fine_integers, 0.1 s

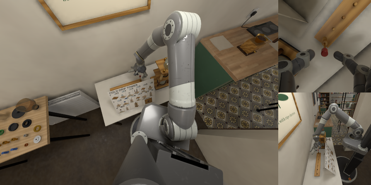R 490 310 165, 0 0 -100, 27 96 0, 44, tips 0 -36 176, 30 121 161, 0 32 178, -30 122 159. Base. Head 17 69. Camera -6 173 995, 35 10 -93, 29 -96 0
49024,31000,16520,4348,31091,-70,4445,0,-3561,17602,3034,12076,16050,0,3215,17788,-3034,12217,15931,0,0,0,2905,11988

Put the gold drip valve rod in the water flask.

49032,31018,16003,4337,31083,-57,3939,0,-3361,17602,3034,12476,15650,0,3115,17788,-3034,12517,15731,-1,-1,-2,2883,11984
